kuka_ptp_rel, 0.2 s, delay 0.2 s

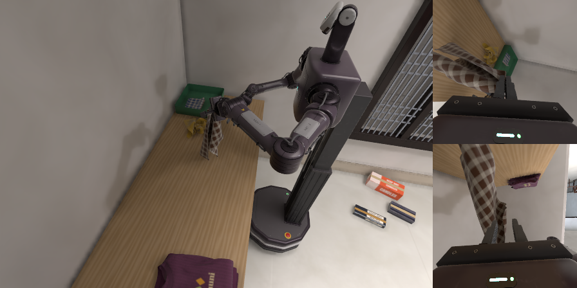R joints 6 40 -29 101 -42 17 24, 451 -27 307, 27 94 -21, -96 28 0, 32. L joints 80 67 -81 117 -37 2 -6, 544 101 477, 47 -67 -58, 34 -47 82, 2. Torso joints 936. Base. Camera 332 998 1145, 14 -70 -70, -98 -22 2

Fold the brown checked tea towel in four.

R: PTP_REL {A1 1.21, A2 -1.64, A3 -1.18, A4 -0.99, A5 0.12, A6 -1.15, A7 -0.29}
R: GRIP(28.8)
L: GRIP(0.0)
